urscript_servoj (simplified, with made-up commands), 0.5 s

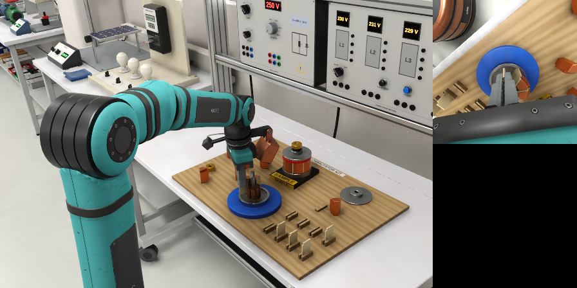R joints -38 0 114 0 65 52, 508 350 92, 0 0 -100, 23 97 0, 2. Camera 30 -612 796, 35 81 -47, 90 -44 -9
servoj([-0.6652, 0.0037, 1.9962, -0.0056, 1.1368, 0.8991])
rq_move(250)

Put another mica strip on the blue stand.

servoj([-0.6641, 0.0129, 2.0137, -0.0056, 1.1093, 0.8983])
rq_move(254)
